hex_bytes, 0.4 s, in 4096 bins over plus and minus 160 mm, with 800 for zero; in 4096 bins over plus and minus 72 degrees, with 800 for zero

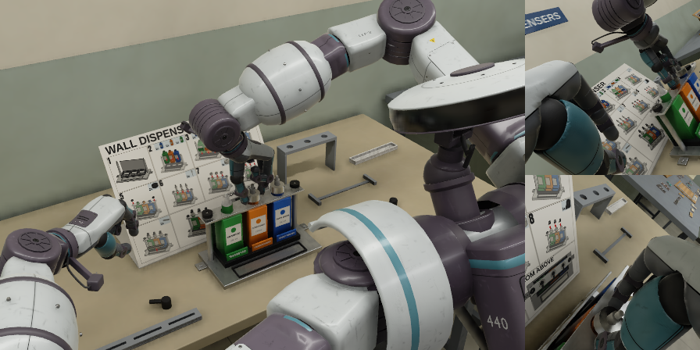R -34 707 1088, 1 100 0, 71 -1 70, 17, tips 22 31 153, 23 82 155, 9 55 79. L -273 657 854, 19 81 55, -27 58 -77, 4, tips 21 -41 153, 24 -76 155, 8 -54 93. Base. Camera 1671, -1 52 85, 100 2 0

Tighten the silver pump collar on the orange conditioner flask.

7FE8097F880780B41BCF38017C68027FE845802800800800800800800800800800F69800800800800800800800800800800800800
